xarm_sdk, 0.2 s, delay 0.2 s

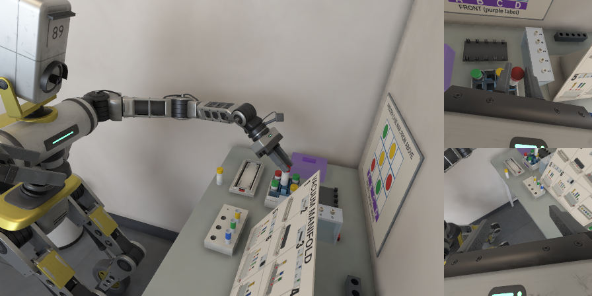R 334 -235 366, 35 72 -60, 92 -38 7, 110. L 726 241 165, 76 -18 -63, -24 -97 -1, 23. Base. Camera 760 -525 658, -27 82 -51, 94 33 3
right.set_servo_cartesian([334.1, -234.9, 365.8, 173.1, -52.9, 73.1])
right.set_gripper_position(850)
left.set_servo_cartesian([725.9, 240.8, 165.0, -179.4, -51.1, -14.3])
left.set_gripper_position(181)
base.move(0.0, 0.0, 0.0)

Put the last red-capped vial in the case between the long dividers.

right.set_servo_cartesian([334.0, -234.5, 366.1, 173.1, -52.9, 73.1])
left.set_servo_cartesian([729.3, 239.7, 155.5, -179.5, -51.2, -15.0])
left.set_gripper_position(143)
base.move(0.1, 0.0, 0.0)
